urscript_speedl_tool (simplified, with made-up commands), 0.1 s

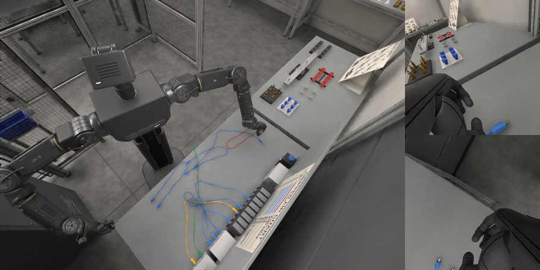R -414 1024 28, 85 35 40, -17 89 -43, 10, tips 14 24 91, 14 55 91, 5 37 62, -8 34 55, -18 34 49. L 420 1070 577, 25 93 -27, -73 0 -68, 10, tips 14 -23 90, 15 -55 91, 5 -37 62, -8 -34 55, -18 -33 50. Base. Camera 1160, 2 89 46, 100 -2 0

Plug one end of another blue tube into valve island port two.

right: speedl(in_tool([-0.001, -0.003, 0.003, 0.00, 0.00, 0.00]), a=5)
right: rq_move(223)
right: set_thumb([0.000, 0.000, 0.000])
right: set_index([0.000, 0.000, 0.000])
right: set_middle([0.000, 0.000, 0.000])
right: set_ring([0.000, 0.000, 0.000])
right: set_little([0.000, 0.000, 0.000])
left: speedl(in_tool([-0.053, -0.003, 0.169, 0.00, 0.00, 0.00]), a=5)
left: rq_move(222)
left: set_thumb([0.000, 0.000, 0.000])
left: set_index([0.000, 0.000, 0.000])
left: set_middle([0.000, 0.000, 0.000])
left: set_ring([0.000, 0.000, 0.000])
left: set_little([0.000, 0.000, 0.000])
set_base([0.000, 0.000, 0.00])
